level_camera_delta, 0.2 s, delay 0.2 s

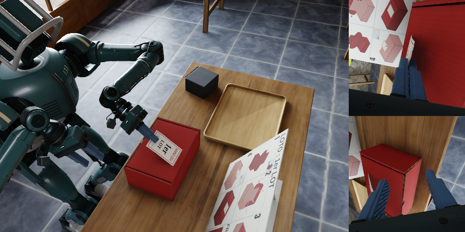R -276 722 531, 53 84 -3, -84 54 3, 55. L -96 763 638, 71 49 -51, -46 87 21, 0. Base. Camera 925, -3 71 70, 100 4 0

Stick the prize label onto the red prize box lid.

R500500500 L487535506 B500500500
